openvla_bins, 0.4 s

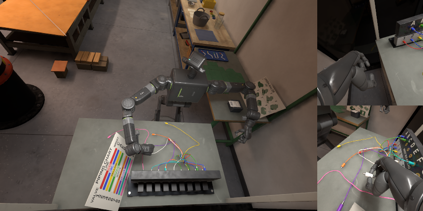R -83 309 1091, -15 23 96, 99 10 13, 2, tips 17 34 106, 18 57 109, 7 45 62, -10 43 56, -22 42 51. L 627 265 1165, -49 55 68, -20 -83 53, 15, tips 17 -26 106, 17 -67 108, 7 -44 74, -10 -41 66, -22 -40 59. Base. Camera 2057, 15 -56 -81

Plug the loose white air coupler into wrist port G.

135 120 111 120 158 177 1 128 128 128 128 129 128 128 128 128 128 128 128 128 128 128 128 128 128 128 128 128 40 128 128 128 128 128 128 128 128 128 128 128 128 128 128 128 128 128 128
